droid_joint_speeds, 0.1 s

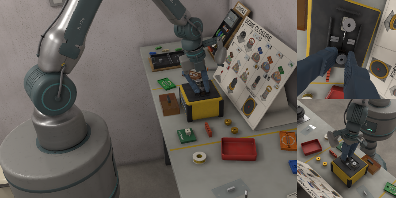R joints -11 32 113 -13 25 129, 569 77 116, 19 -6 -98, 94 -29 20, 19. Torso joints 252. Camera 40 -938 806, 24 81 -53, 93 -35 -10

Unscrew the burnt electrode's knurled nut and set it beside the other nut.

[0.03, 0.00, 0.02, 0.14, -0.06, -0.53, 1.00, 0.000]
